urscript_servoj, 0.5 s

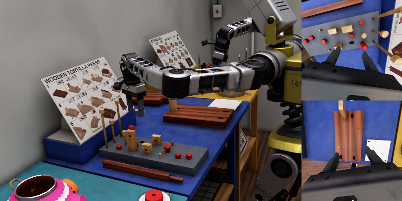R joints 113 33 -94 121 94 -76 59, 385 -47 233, 29 17 -94, 50 -87 -1, 79. L joints 104 71 -96 89 94 -96 98, 443 428 187, 1 -1 -100, 99 -17 1, 66. Torso joints 420. Base. Camera -461 1233 643, 67 -67 -33, -72 -69 -9
servoj([1.9770, 0.5830, -1.6474, 2.1139, 1.6485, -1.3347, 1.0260]) # right
rq_move(71) # right
servoj([1.8066, 1.2387, -1.6741, 1.5466, 1.6491, -1.6841, 1.7126]) # left
rq_move(101) # left
set_torso([0.420])
set_base([0.000, 0.000, 0.0000])

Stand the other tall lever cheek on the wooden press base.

servoj([1.7643, 1.3338, -1.6714, 1.4780, 1.6134, -1.6589, 1.9729]) # left
set_base([0.000, 0.000, 0.0001])
